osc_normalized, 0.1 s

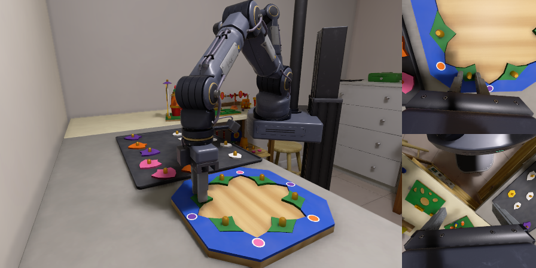R 342 -90 281, 0 0 -100, 0 100 0, 110. L 204 738 34, 0 0 -100, -61 79 0, 28. Base. Camera 56 1183 304, 29 -92 -27, -95 -30 -2

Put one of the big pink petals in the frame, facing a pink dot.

[0.000, 0.000, 0.000, 0.000, 0.000, 0.000, -1.00, 0.000, -0.001, 0.041, 0.000, 0.000, 0.000, 0.49, 0.000, 0.000, 0.000]
